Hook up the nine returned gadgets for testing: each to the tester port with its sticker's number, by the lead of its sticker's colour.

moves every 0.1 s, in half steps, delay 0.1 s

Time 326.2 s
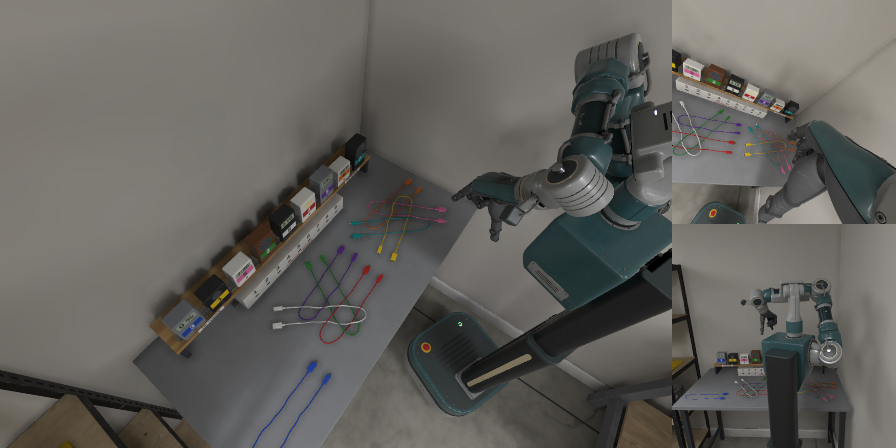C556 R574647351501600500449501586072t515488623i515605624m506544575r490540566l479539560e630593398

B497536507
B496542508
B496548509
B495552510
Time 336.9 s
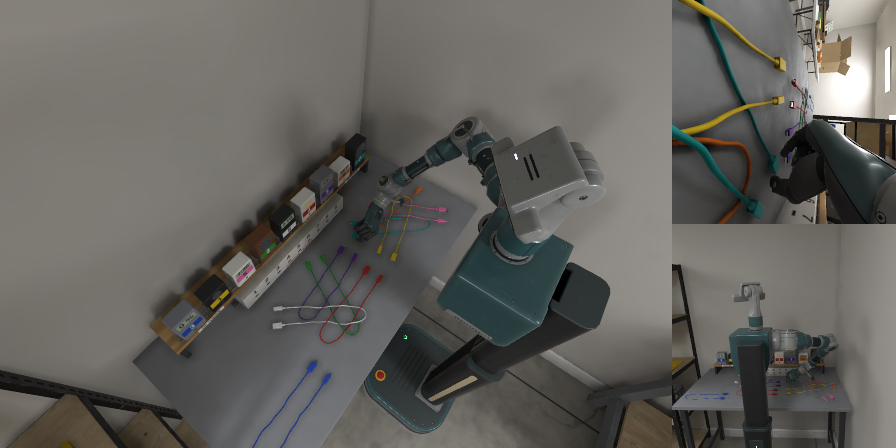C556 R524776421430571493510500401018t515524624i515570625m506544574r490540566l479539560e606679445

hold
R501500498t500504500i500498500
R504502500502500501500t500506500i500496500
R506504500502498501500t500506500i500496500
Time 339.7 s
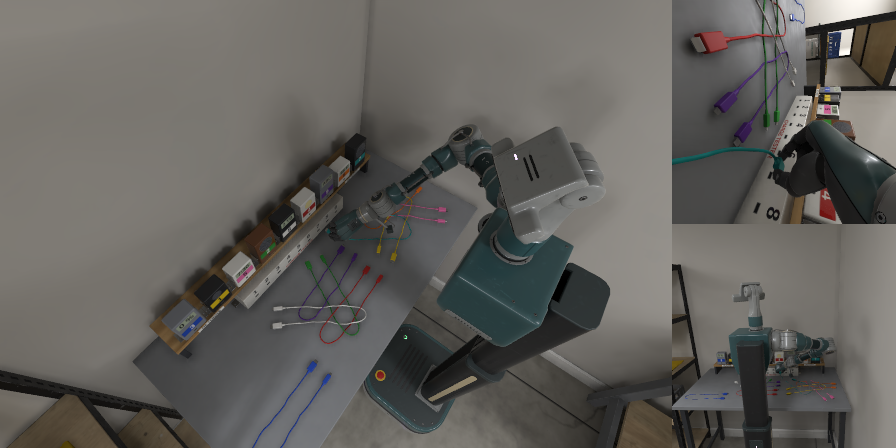C556 R499764415444571542440500420004t514534624i518561626m506545562r490543556l478542551e604686442

Rt503520493i501481493
R499500497t503513496i500488496
Rt503510497i500490497
hold
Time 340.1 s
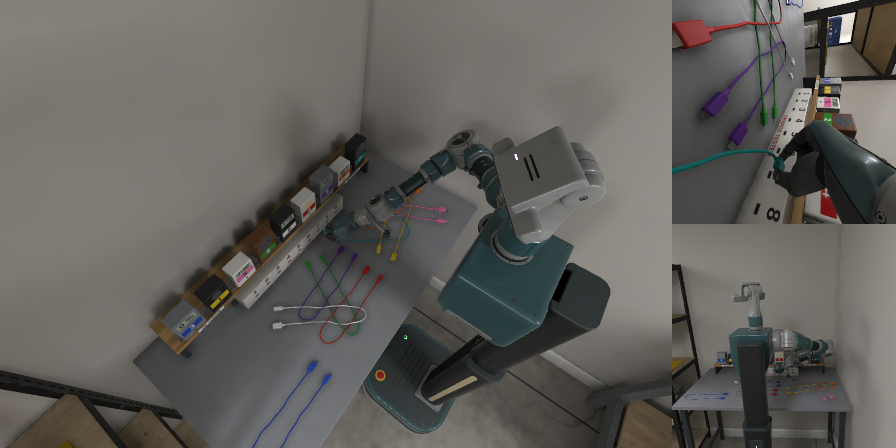C556 R499764415444571544438500421005t515534624i516561626m506545562r490543556l478542551e604688442

Rt502511497
R500500496
R498500495
hold
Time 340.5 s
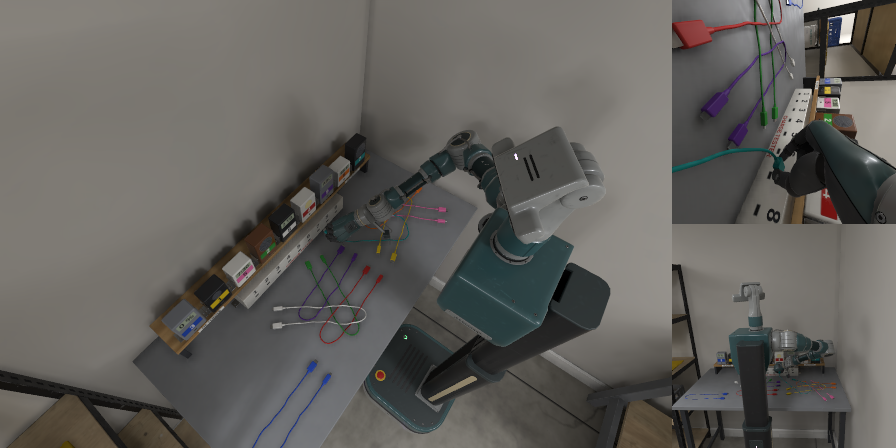C556 R499764415444571544439500421005t515533624i515561626m506545562r490543556l478542551e604688442

hold
hold
hold
R497514501499500497500
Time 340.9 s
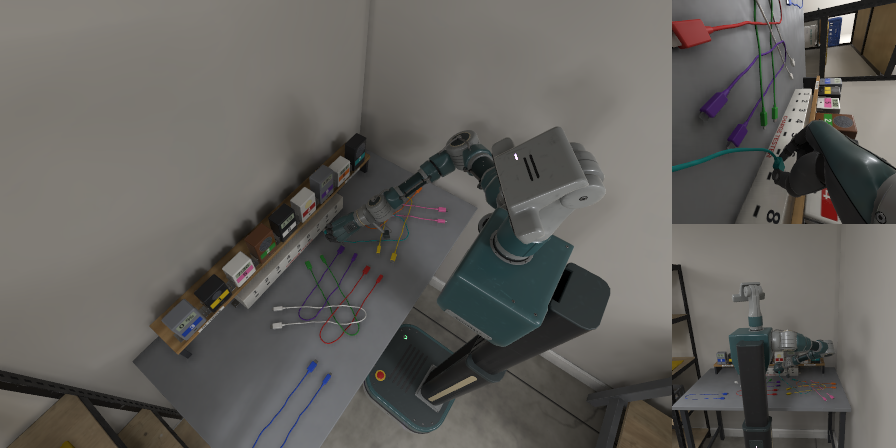C556 R498764415444571544439500421005t515533625i515561626m506545562r490543556l478542551e604688442

R491530505497500497500
R486536509495500496500t501510497i501491497
R483530510495500496500
R484514509
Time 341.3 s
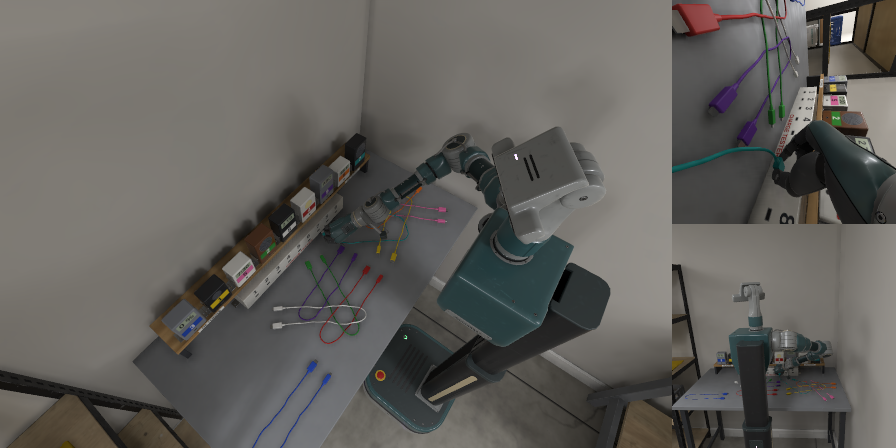C556 R496771417446573541439499421005t515533624i515562625m506545562r490543556l478542551e600690440

R489504506
hold
hold
R501498498
hold
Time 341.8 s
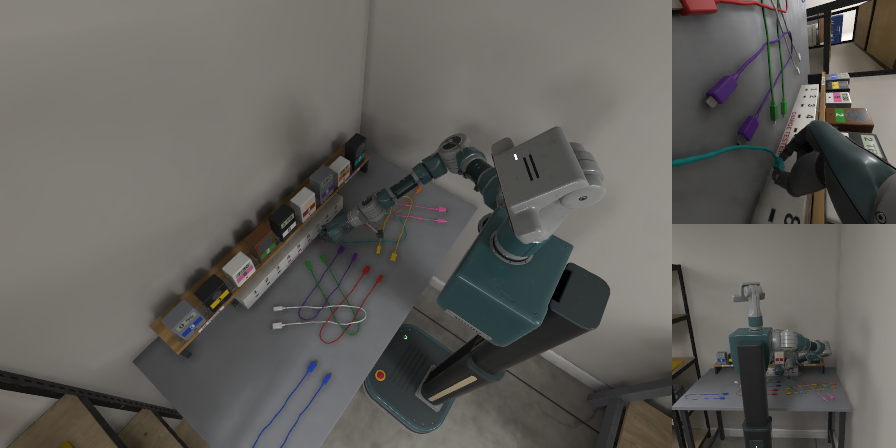C556 R494772418446574541439499421005t515533624i515562625m506545562r490543556l478542551e598690440

hold
hold
hold
R501498498
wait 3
R496500499502498501500
R494500500504496501500
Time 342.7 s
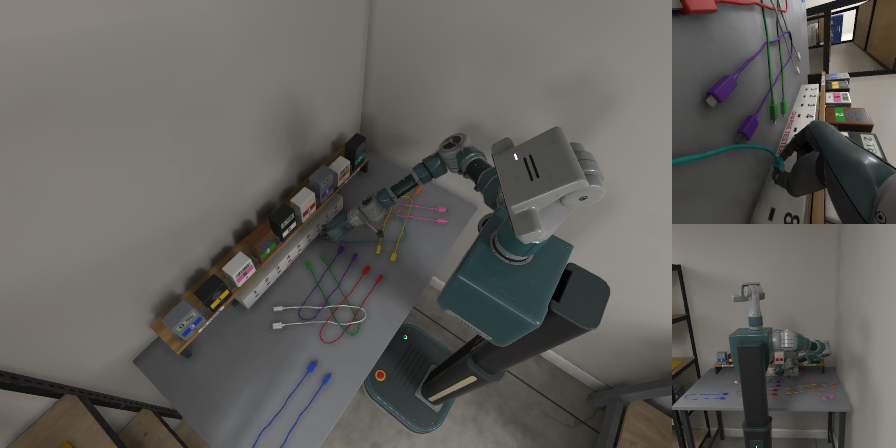C556 R494772418446573541439500421005t515533624i515562625m506545562r490543556l478542551e598690440

R494498500
R496498500
R497500503500498500500
R500500504
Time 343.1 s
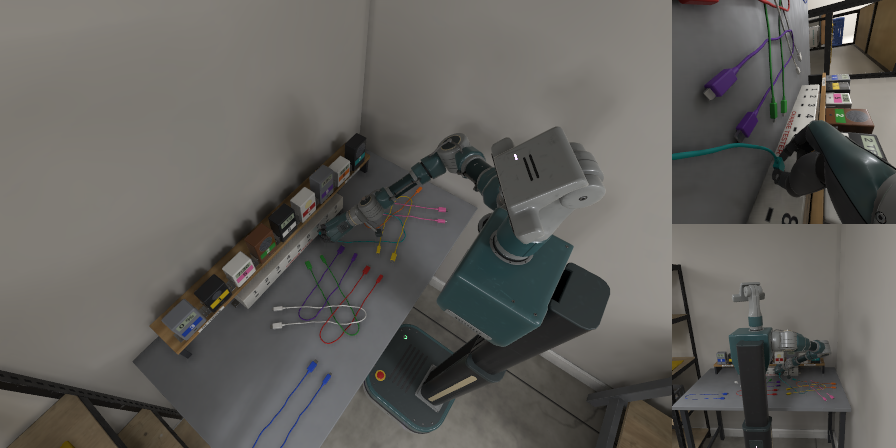C556 R493772419445573541441500420005t515533624i515562625m506545562r490543556l478542551e597690440

R501498507
R501500507t501512496i502489496
R498500506503502499500t501514496i502487496
R497500503t502515495i503485495
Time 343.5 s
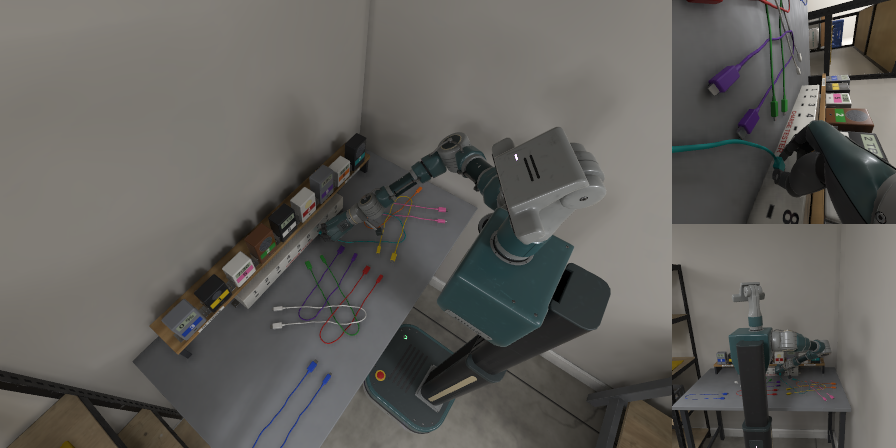C556 R493772420445573541441500419005t515534624i516562625m506545562r490543556l478542551e597689441

R494500500503504499500t502517494i503483494
R492500499t502519493i503481493
hold
R496498500502502501500
